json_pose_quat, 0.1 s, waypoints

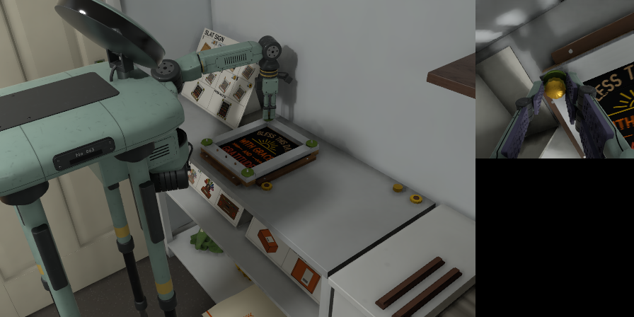R 744 204 66, -1 5 -100, -45 -89 -4, 30. Base. Camera -187 -972 848, 46 70 -55, 81 -58 -5
{"arm": {"position": [0.744, 0.204, 0.066], "rotation": [0.022, -0.973, 0.229, 0.008], "gripper": 0.030}, "base": [0.000, 0.000, 0.000]}

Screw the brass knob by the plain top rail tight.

{"arm": {"rotation": [0.022, -0.975, -0.222, -0.003]}}
